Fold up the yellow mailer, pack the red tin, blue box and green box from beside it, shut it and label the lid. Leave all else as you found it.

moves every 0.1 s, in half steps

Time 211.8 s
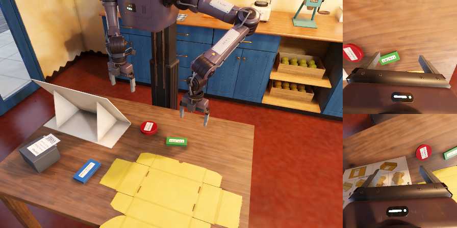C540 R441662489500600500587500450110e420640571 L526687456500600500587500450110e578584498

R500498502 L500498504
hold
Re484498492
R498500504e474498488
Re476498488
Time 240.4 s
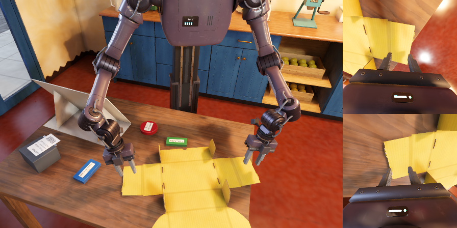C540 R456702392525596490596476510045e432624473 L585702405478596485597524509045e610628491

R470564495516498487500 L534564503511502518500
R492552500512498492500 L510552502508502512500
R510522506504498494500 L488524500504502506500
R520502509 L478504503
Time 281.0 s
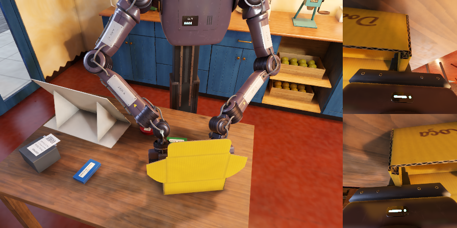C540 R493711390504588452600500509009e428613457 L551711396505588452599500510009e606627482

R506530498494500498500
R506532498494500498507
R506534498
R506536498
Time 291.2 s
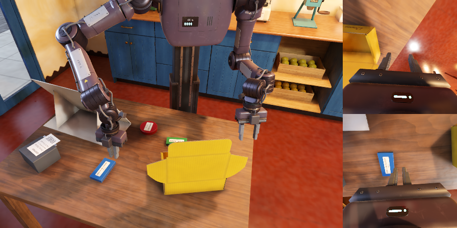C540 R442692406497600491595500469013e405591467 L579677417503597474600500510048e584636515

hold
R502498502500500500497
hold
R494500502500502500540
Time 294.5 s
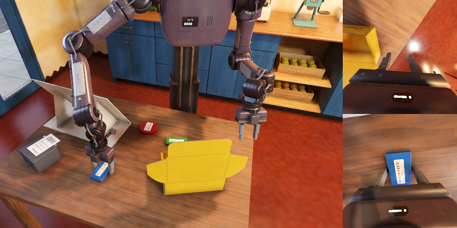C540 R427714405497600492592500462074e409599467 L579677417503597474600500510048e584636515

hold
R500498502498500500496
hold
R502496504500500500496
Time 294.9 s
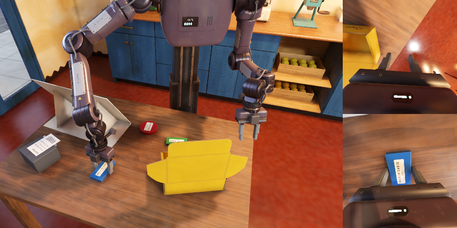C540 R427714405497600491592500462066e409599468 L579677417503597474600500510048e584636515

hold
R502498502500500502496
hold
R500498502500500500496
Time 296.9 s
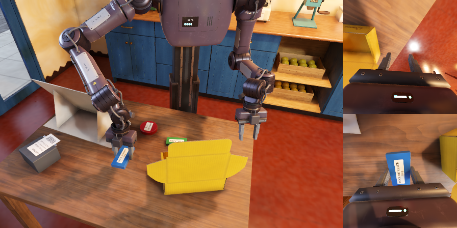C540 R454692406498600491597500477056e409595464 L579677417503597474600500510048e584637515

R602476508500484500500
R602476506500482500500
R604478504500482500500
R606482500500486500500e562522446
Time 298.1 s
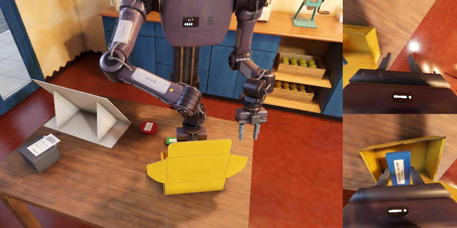C540 R522686401500600492600500506056e454602432 L579677417503597474600500510048e584637515

R576496491498492500500
R554496494
R534498497500498500500
R514498499
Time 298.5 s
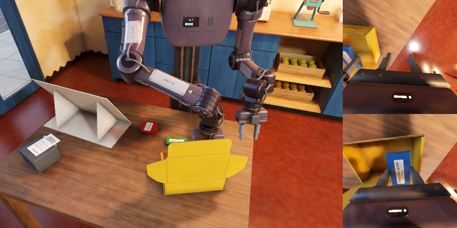C540 R535686399500600491600501509056e466602430 L579677417503597474600500510048e584637515

hold
hold
hold
hold
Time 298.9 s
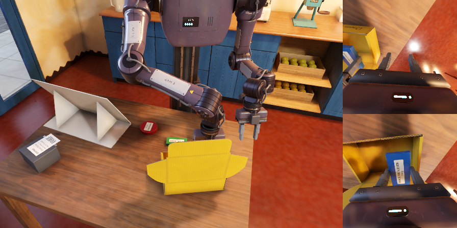C540 R535686399500600491600500510056e467602430 L579677417503597474600500510048e584637515

R498498502
R496500502
hold
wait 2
R498524502
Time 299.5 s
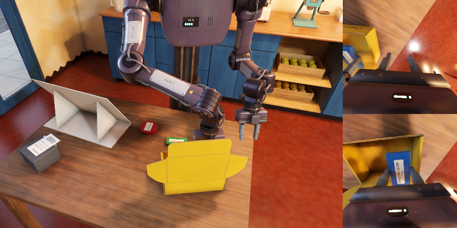C540 R535686399500600491600500510056e466602430 L579677417503597474600500510048e584637515

R496550504
R496562506
R498560504
R498560504
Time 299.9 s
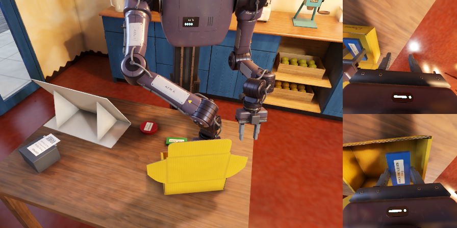C540 R534699399500600492600501510056e468606433 L579677417503597474600500510048e584637515

R496558504
R496552504e518510509
R498542502e518506507
R498530502e516506505
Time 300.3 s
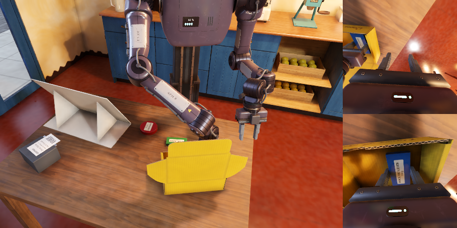C540 R534710400500600491600501510056e472609435 L579677417503596474600500510048e584636515

R500520504
R500508502
hold
hold
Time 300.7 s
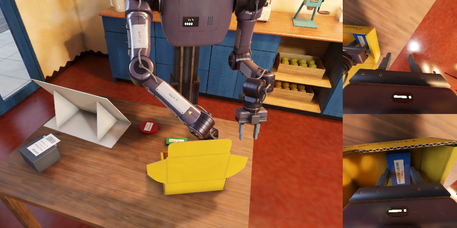C540 R534713400500600491600500510056e473609436 L579677417503596474600500510048e584637515

hold
R500498500
hold
hold
R498498502
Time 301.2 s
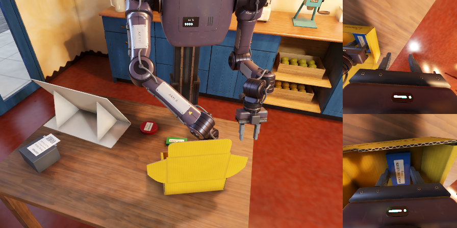C540 R534713400500600491600500510056e473609436 L579677417503597474600500510048e584637515

R498500502500500500511
hold
hold
hold
hold
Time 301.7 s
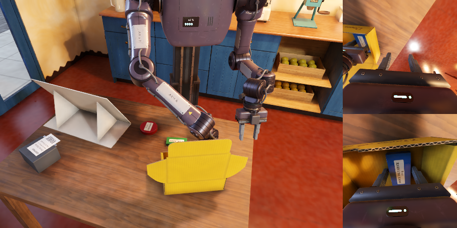C540 R534713399500600491600501510067e474609436 L579677417503597474600500510048e584637515

hold
R498496504
R498478504
R498452502
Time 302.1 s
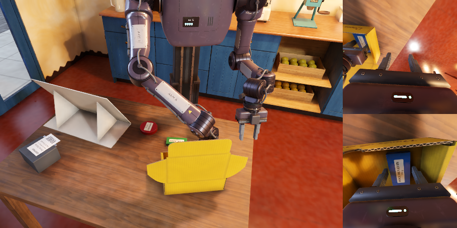C540 R534710400500600491600500510067e472609435 L579677417503596474600500510048e584637515

R498436500
R498432502
R498430504
R496430506e481478485
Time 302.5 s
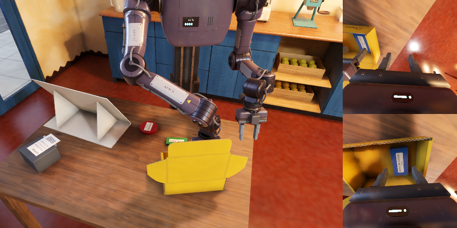C540 R534695400501600491600500510067e467606433 L579677417503597474600500510048e584637515

R491438514498500500500e477480487
R481452525
R481466525498500500500
R487478519
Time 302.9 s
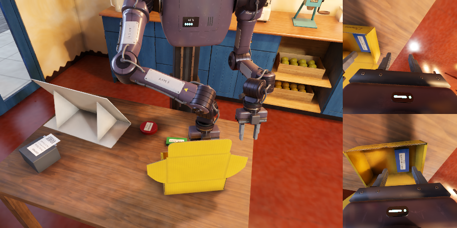C540 R531685404501599489600500510067e461603431 L579677417503596474600500510048e584637515

R492488510
hold
R500498502
hold
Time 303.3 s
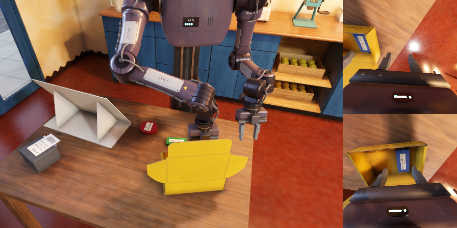C540 R530685405501599490600500510067e460603431 L579677417503597474600500510048e584637515

R498500504500500500539
R481502527498500498500
R456506556
R439508574498500500500
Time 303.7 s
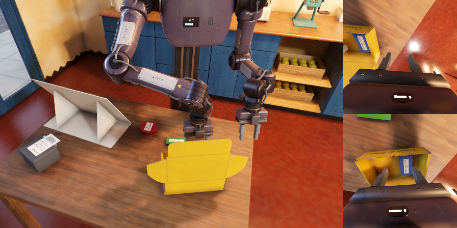C540 R524686413501599489600500510067e454605434 L579677417503597474600500510048e584637515

R435508581496500500500
R437508578
R439510578498500500500
R439510576498500500500e435496534
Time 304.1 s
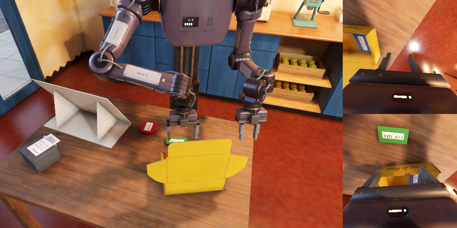C540 R511688430501599486600500510106e439607442 L579677417503597474600500510048e584637515

R439510576496500500500e435490534
R439508578
R439508580498500500500
R439510578498500500500
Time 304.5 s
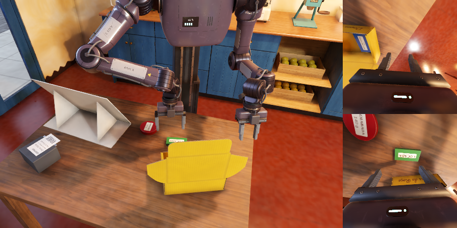C540 R498690447501599484600500510106e424604451 L579677417503597474600500510048e584637515

R441510576496500500500
R445508572496498498500
R447508568e441444536
R450508564498500500500e455448526
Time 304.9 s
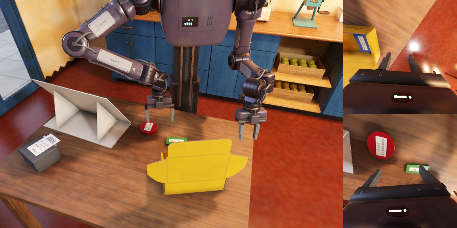C540 R485692463502598482599500510106e410595461 L579677417503596474600500510048e584637515

R456506560e467456519
R458506558496500498500
R458506556e483478517
R454506556e487494529
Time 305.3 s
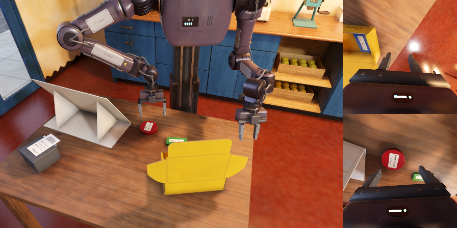C540 R476693475502598481599500510106e405588465 L579677417503597474600500510048e584636515

R462504547496500500500e487504531
R473502531e493506522
R487500517e496502512
R496500506
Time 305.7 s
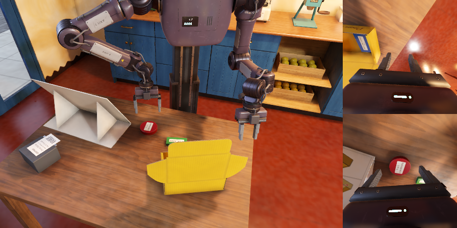C540 R470694481502598479599500510106e403589470 L579677417503596474600500510048e584637515

hold
hold
hold
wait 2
R506500504
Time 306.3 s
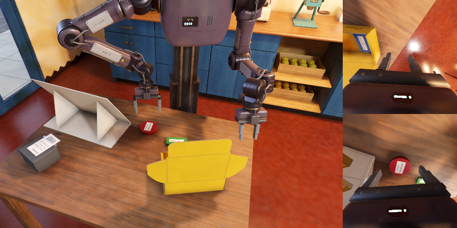C540 R470694481502598479599500510106e403589470 L579677417503596474600500510048e584637515

hold
hold
hold
R503528478e498504508
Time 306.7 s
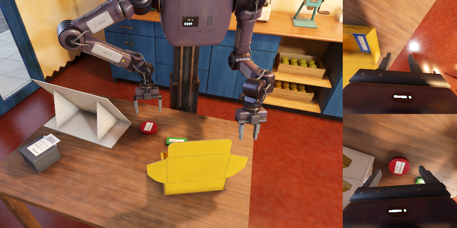C540 R471694481502598479599500510106e403589470 L579677417503597474600500510048e584637515

R504558458e502514510
R502564460e510522502
R503556472
R503546484
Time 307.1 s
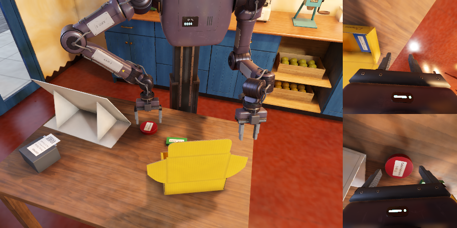C540 R472707473502598479599500510106e405594470 L579677417503597474600500510048e584637515

R502536492
R502524498
R502514500
R502506500
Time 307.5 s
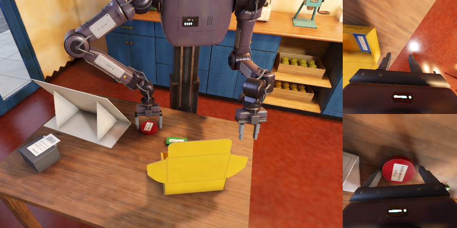C540 R472713472502598479599500510106e407597469 L579677417503596474600500510048e584637515

hold
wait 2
R500500502500500500495
hold
R500498502500500500495
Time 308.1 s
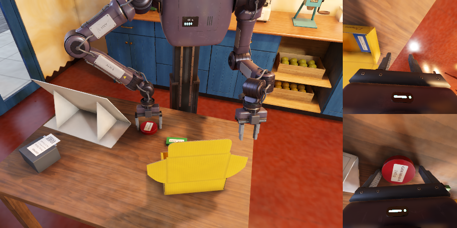C540 R472714471502598479599500510101e408597469 L579677417503597474600500510048e584637515

hold
R502498502500500500495
hold
R500500502500500500495
R500500502
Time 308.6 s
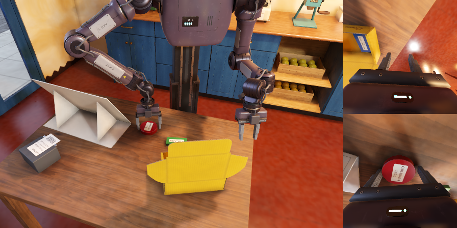C540 R472713471502598480599500510096e407597469 L579677417503597474600500510048e584637515

R500500502498500500495
R502498502498500500495
hold
R502498502500500500495
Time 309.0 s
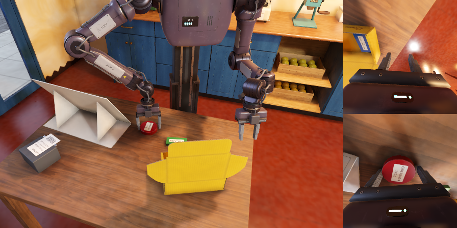C540 R472713471502598479599500510096e408597469 L579677417503596474600500510048e584637515

hold
hold
R502500502500500500495
hold
hold
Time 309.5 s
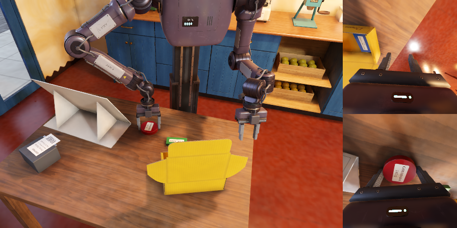C540 R472714471502598479599500510091e408598469 L579677417503597474600500510048e584637515

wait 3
R500498502500500500495
hold
R500498502500500500504
hold
hold
R502464502
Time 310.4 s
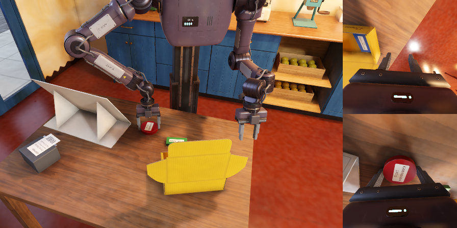C540 R472713471502598479599500510089e407597469 L579677417503597474600500510048e584637515

R504432498
R515422481
R529432461
R542448438e503490478
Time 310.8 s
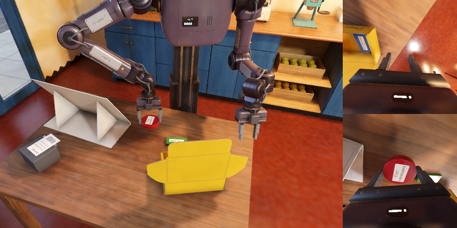C540 R475699467502598479599500510089e403589471 L579677417503596474600500510048e584637515

R547464424
R549472416
R547474416
R547472418
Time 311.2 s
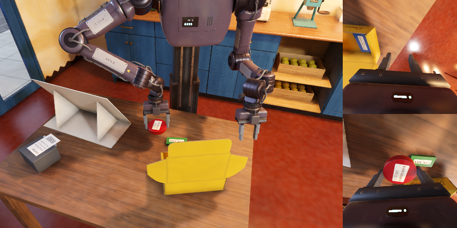C540 R485692448503598479599500510089e409594463 L579677417503597474600500510048e584637515

R547472418e552530446
R547476418e556524444
R547478416e556520448
R547484416e556516450
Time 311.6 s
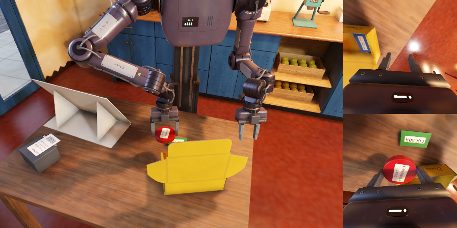C540 R495687430502598479599500510089e420600452 L579677417503597474600500510048e584637515

R547488414e558510452
R547492412
R545496414
R541498424
